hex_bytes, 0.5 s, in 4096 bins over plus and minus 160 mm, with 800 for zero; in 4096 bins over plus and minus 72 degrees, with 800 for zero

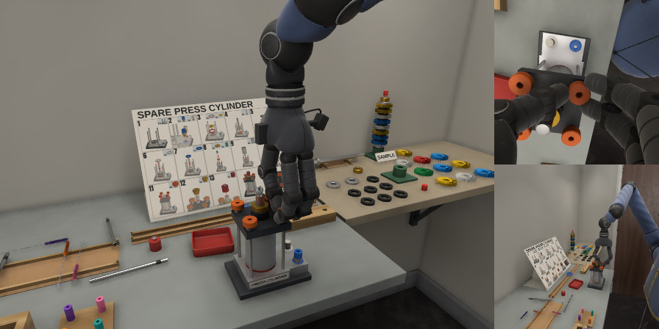R 56 273 493, 0 100 0, 43 0 -90, 13, tips 0 -19 176, 15 17 178, -15 15 178. Base. Camera 1234, -1 36 93, 100 2 0

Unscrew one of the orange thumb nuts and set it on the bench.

80581E81B7FE7FDD0DDFA80078982180086F81D80086681D800800800
